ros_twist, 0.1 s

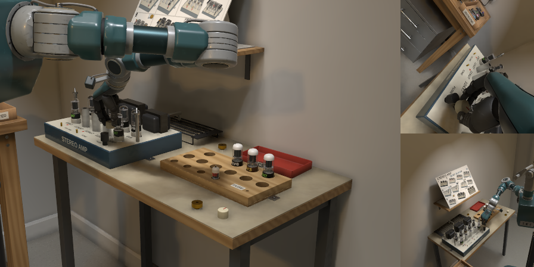R 393 -66 932, 20 -8 -98, 34 94 0, 17, tips 15 30 124, 24 62 125, 7 62 125, -10 42 56, -20 38 54. Base. Camera -825 -877 1361, 87 38 -31, 40 -92 1

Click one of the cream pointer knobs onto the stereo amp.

twist: {linear: {x: 0.088, y: 0.226, z: 0.026}, angular: {x: 0.00, y: 0.00, z: 0.00}}
gripper: {position: 0.003}
thumb: {thumb_x: 0.000, thumb_y: 0.000, thumb_z: 0.000}
index: {index_x: 0.000, index_y: 0.000, index_z: 0.000}
middle: {middle_x: 0.000, middle_y: 0.000, middle_z: 0.000}
ring: {ring_x: 0.000, ring_y: 0.000, ring_z: 0.000}
little: {little_x: 0.000, little_y: 0.000, little_z: 0.000}
cmd_vel: {linear: {x: 0.000, y: 0.000}, angular: {z: 0.00}}
